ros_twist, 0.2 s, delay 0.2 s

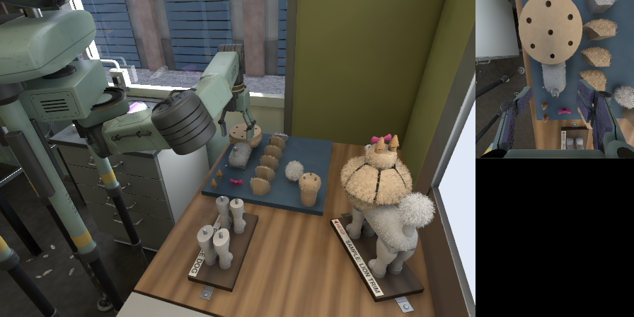R 577 103 136, 0 -1 -100, 91 -42 0, 78. Base. Camera 538 -744 631, 3 82 -57, 99 -9 -7

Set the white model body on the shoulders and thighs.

twist: {linear: {x: -0.001, y: 0.007, z: -0.007}, angular: {x: 0.01, y: -0.03, z: 0.03}}
gripper: {position: 0.078}
cmd_vel: {linear: {x: 0.000, y: 0.000}, angular: {z: 0.00}}
